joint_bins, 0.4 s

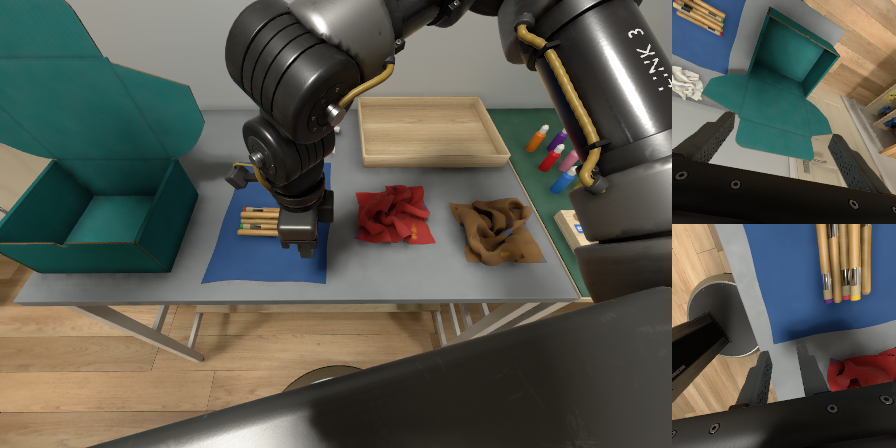R joints 114 3 -99 124 -70 16 136, 363 -30 115, 1 -1 -100, 97 -26 1, 30. L joints 168 25 -129 100 -79 41 149, 464 287 468, 41 13 -90, -3 99 13, 110. Torso joints 628. Base. Head -14 55. Camera 114 -17 513, 56 -14 -82, -24 -97 0

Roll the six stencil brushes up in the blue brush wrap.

130 127 130 133 128 128 134 70 132 130 130 132 127 129 130 255 128 128 128 128 128 128
